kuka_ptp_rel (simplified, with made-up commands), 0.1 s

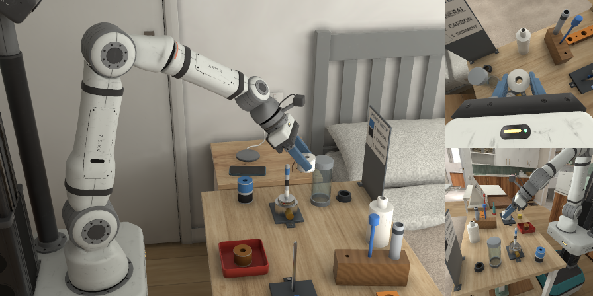R joints -16 8 113 -45 35 -107, 602 61 981, 59 -25 -77, -40 -91 -1, 43. Torso joints 350. Camera 211 -1063 1612, 14 88 -45, 99 -17 -3

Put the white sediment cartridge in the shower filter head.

PTP_REL {A1 -2.60, A2 0.05, A3 0.11, A4 0.02, A5 1.18, A6 1.64}
GRIP(37.0)
